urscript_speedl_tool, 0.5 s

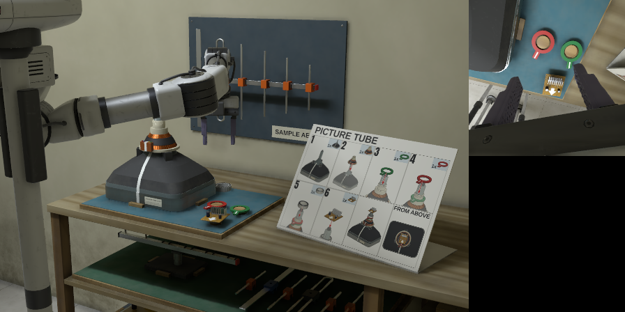R -44 416 1804, 1 100 -1, 100 -1 0, 66. Camera 632, 0 25 97, 100 0 0

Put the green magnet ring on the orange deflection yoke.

speedl(in_tool([-0.054, 0.085, 0.208, 0.00, 0.00, -0.02]), a=5)
rq_move(102)
